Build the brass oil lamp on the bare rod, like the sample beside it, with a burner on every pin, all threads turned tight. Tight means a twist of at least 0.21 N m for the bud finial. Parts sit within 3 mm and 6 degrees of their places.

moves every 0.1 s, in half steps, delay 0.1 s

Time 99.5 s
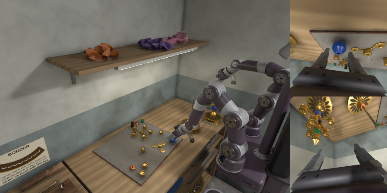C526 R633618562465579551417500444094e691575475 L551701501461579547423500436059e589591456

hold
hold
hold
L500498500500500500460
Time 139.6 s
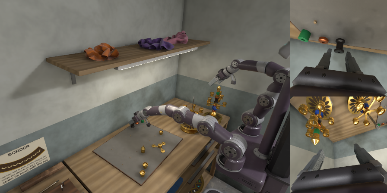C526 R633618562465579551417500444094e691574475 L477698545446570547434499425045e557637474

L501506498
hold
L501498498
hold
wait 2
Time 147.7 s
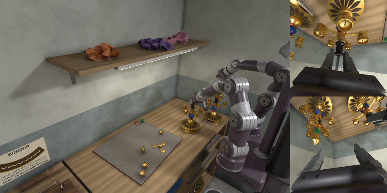C526 R633618562465579551417500444094e691573475 L594655545487570571402500482031e612579447

L499510497e500502504
L499502497e501500503
hold
hold
L498498499500500500500
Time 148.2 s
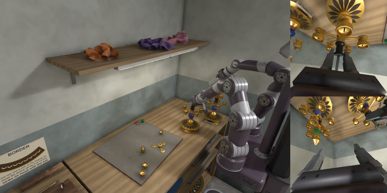C526 R633618562465579551417500444094e691573475 L594656545487569571402500482031e611579447

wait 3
L500500500500500500511
hold
L499498497
L499498497
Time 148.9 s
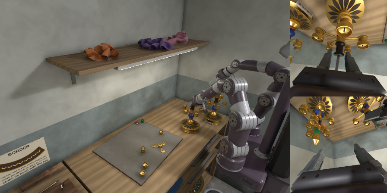C526 R633618562465579551417500444094e691573475 L594656545487569571402500482042e611579447

hold
L502498485
L504494470500498500500
L497484456500496500500
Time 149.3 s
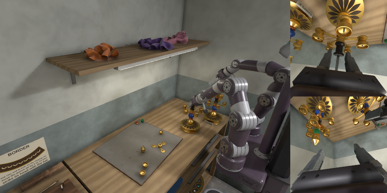C526 R633618562465579551417500444094e691573475 L594656543487569571402500482042e612578445

L483476452500492500500
L457478459500488500500
L428488472497482501500
L404504488497478501500
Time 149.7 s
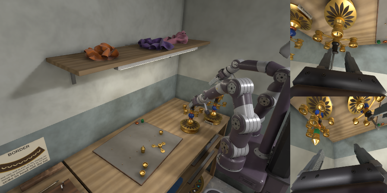C526 R633618562465579551417500444094e691573475 L588652535482569570403500475042e612576438

L388516499500474500500
L380524508500474500500
L379530513500476500500
L382534517499478502500
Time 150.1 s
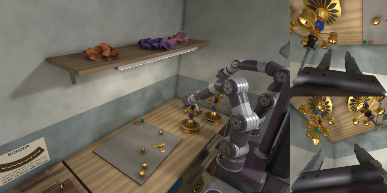C526 R633618562465579551417500444094e691573475 L567656536471570565409500460042e605579446

L382536519501480503500
L384538520502482501500
L386540522502482501500
L388542523502484501500
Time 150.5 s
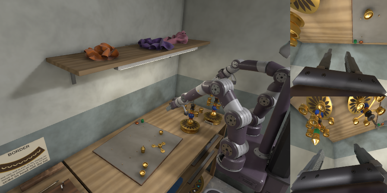C526 R633618562465579551417500444094e691573475 L544664541463570561415500448042e594587458

L389544524501486503500
L392546523501486503500
L394548524502486501500
L398552524502488501500
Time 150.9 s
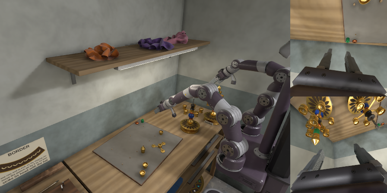C526 R633618562465579551417500444094e691573475 L522673546457570557420500439042e581599468

L398552524501490503500
L401556524501490503500
L404560523502490501500
L410564520502490501500
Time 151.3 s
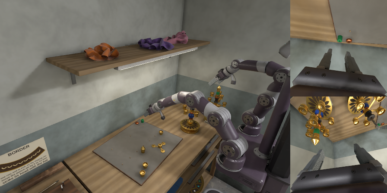C526 R633618562465579551417500444094e691573475 L502685552453570553425500434042e569617475

L419566518502492501500
L438556513501494503500
L458542507
L478522501
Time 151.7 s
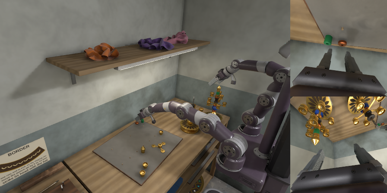C526 R633618562465579551417500444094e691573475 L487697556450570551428500430042e561638479

L492508498502498501500
hold
hold
hold
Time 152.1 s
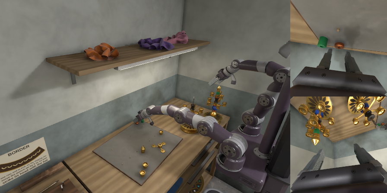C526 R633618562465579551417500444094e691573475 L485699556450570551429500430042e561640479

hold
L502510501
L502520501
L502524501
L501518498
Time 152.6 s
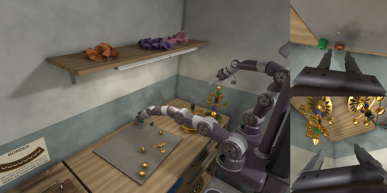C526 R633618562465579551417500444094e691573475 L485702557450570551429500430042e560644479

L501510498
hold
hold
hold
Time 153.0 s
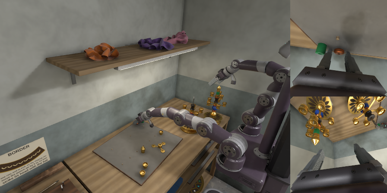C526 R633618562465579551417500444094e691573475 L485704557449570551429500430042e560645479

hold
hold
L504496498
hold
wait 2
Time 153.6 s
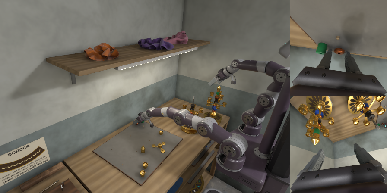C526 R633618562465579551417500444094e691573475 L485704556449570551429500430042e560644479

L501498498500500500460
L501498498500500500460
L501498498500500500469
hold
L501494498
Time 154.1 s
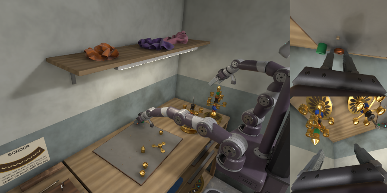C526 R633618562465579551417500444094e691573475 L485704557450570551429500430031e560644479

L501478498
L503456499
L511436497500502500500
L524424496500504500500
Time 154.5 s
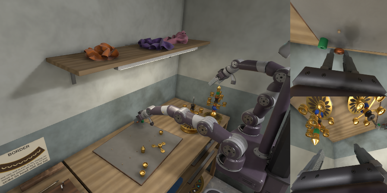C526 R633618562465579551417500444094e691573475 L486697556450570551429500430031e561638479

L546418493500506500500
L568416492500506500500
L583420490500508500500
L592424491498510499500
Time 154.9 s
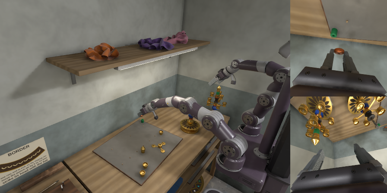C526 R633618562465579551417500444094e691573475 L498680555451569554426500433031e569617475

L595430490499512497500
L596434489499512497500
L599436488498512499500
L600436491500512500500
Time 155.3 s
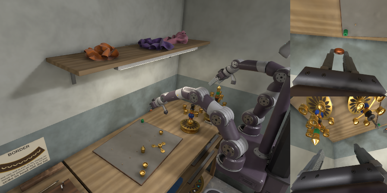C526 R633618562465579551417500444094e691573475 L517667553456569557421500439031e581599469

L601436492500514500500
L602440490498516499500
L603442488498516499500
L603442488499516497500
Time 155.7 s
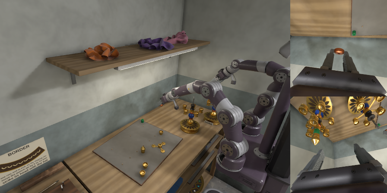C526 R633618562465579551417500444094e691573475 L538655551462569561415499448031e593588461

L605442489499518497500
L607444490500518500500
L607446490500518500500
L608448489501520498500
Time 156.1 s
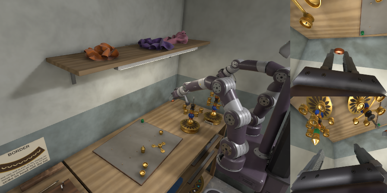C526 R633618562465579551417500444094e691573475 L559643548469569565409499458031e603580451

L608448489499522497500
L610450490498522499500
L607456490498522499500
L602464490501522498500
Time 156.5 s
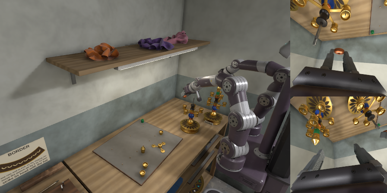C526 R633618562465579551417500444094e691573475 L581634546479570569404499472031e611576442

L581474491501518498500
L555486494500514500500
L530494497
hold
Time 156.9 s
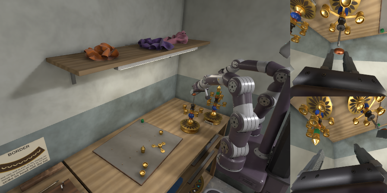C526 R633618562465579551417500444094e691573475 L594630545486569571402499481031e613575438

hold
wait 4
L498500499
hold
hold
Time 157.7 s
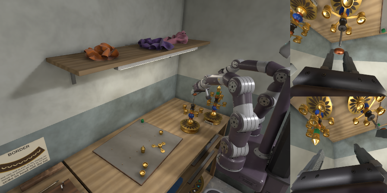C526 R633618562465579551417500444094e691573475 L594631545486570571402500481031e613575438

hold
L500500500
L500504500
L500508500
L500510500
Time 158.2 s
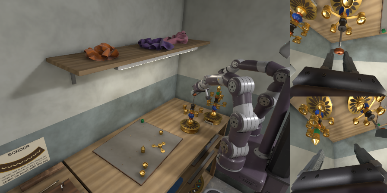C526 R633618562465579551417500444094e691573475 L594632545486570571402500482031e613575439

L500510500
L499510497
L499510497
L498512499
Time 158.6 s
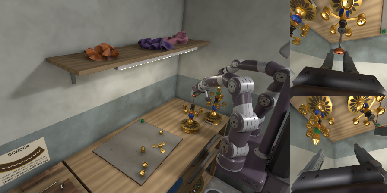C526 R633618562465579551417500444094e691573475 L594634545486569571402500482031e613575439

L500510500
L501510498
L501510498
L499510497
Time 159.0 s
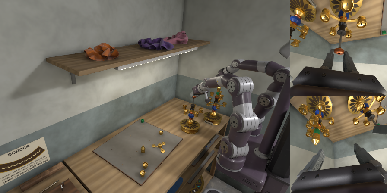C526 R633618562465579551417500444094e691573475 L594637545486570571402500482031e613575440

L499508497
L499508497
L500508500
L500504500
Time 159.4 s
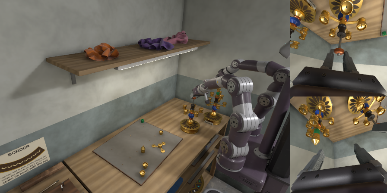C526 R633618562465579551417500444094e691573475 L594639545486570571402500481031e613576441

hold
hold
L499516497
L499534497
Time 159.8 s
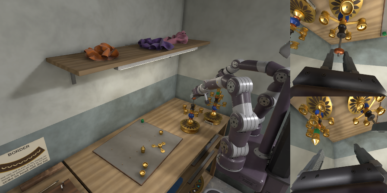C526 R633618562465579551417500444094e691573475 L594640545486570571402500482031e613576441

L501548498
L501550498
L501540498
L499526497
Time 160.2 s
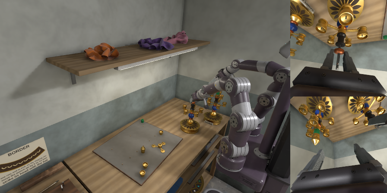C526 R633618562465579551417500444094e691573475 L594650545486570571402500482031e612578444

L499512497
hold
hold
L498500499498500499511
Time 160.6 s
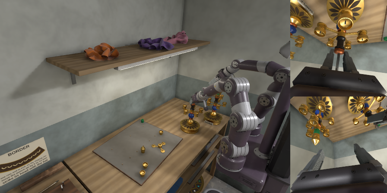C526 R633618562465579551417500444094e691573475 L594651545486569571402500481031e612578445

hold
L500500500
hold
L500498496
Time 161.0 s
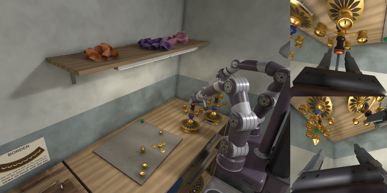C526 R633618562465579551417500444094e691573475 L594652545487570570402500481042e612578445

L502498478
L503500457
L493504430500496500500
Re500502500 L476512413498490499500e506478445
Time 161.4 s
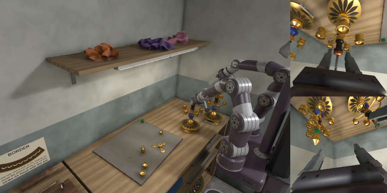C526 R633618562465579551417500444094e691573475 L594652537486570570402500481042e613577439

L454522406497482498500e505478454
Re500498500 L434532413494476499500e498480473
Re500500500 L416540418492472498500e492486490
L407546426492470498500e488496504
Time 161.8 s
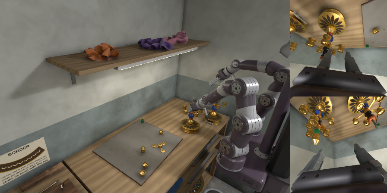C526 R633618562465579551417500444094e691573475 L582658519477572566406501466042e613573432

L401548432492468498500e480502514
L399550436492468498500e472506523
L398552437492466498500e463510529
L396554441492466498500e454514533
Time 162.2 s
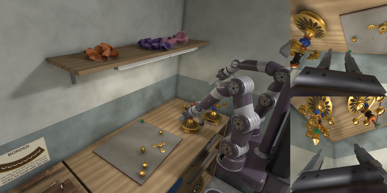C526 R633618562465579551417500444094e691573475 L563668507465576555416501446042e608574436

L397558442494468499500e445520536
L401562444495470497500e438524537
L406564447497472498500e430530537
L412568448497472498500e425538534
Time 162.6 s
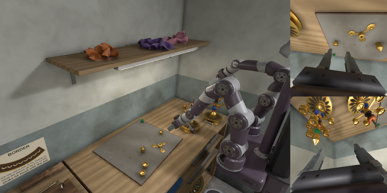C526 R633618562465579551417500444094e691573475 L544681497457579545428501430042e596579443

L420572451497474501500e426542532
L429572454499478502500e425546527
L449558464499484502500
L468540476499490502500
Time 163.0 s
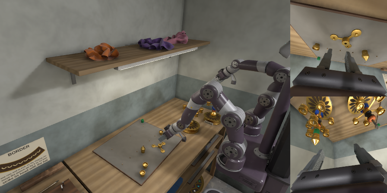C526 R633618562465579551417500444094e691573475 L529695488452579537440500420042e581587449

L485520486499494502500
hold
hold
hold
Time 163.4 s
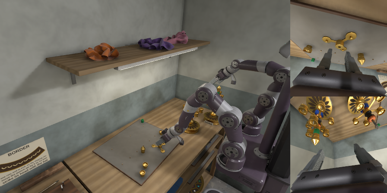C526 R633618562465579551417500444094e691573475 L527698487450579536442500419042e579589449

hold
L503514499
L504526498
L503528499
L501522498
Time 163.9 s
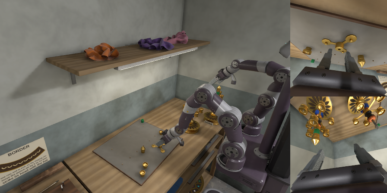C526 R633618562465579551417500444094e691573475 L528701486450579535442500419042e576592451

L501512498
L501504498
hold
hold
L500498500500500500460
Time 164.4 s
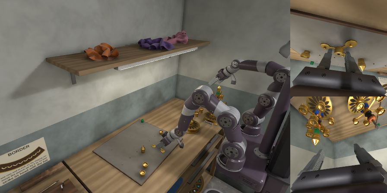C526 R633618562465579551417500444094e691573475 L528704486450579535442500419042e575594452

L500498500500500500460
L503498499500500500460
L503498499500500500490
L501496498500500500490
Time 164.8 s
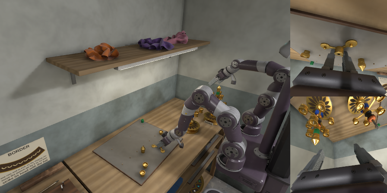C526 R633618562465579551417500444094e691573475 L528704486450579535442500419027e575593452

L500478500500500500490
L502456501
L507430507502502501500
L515412514502506501500
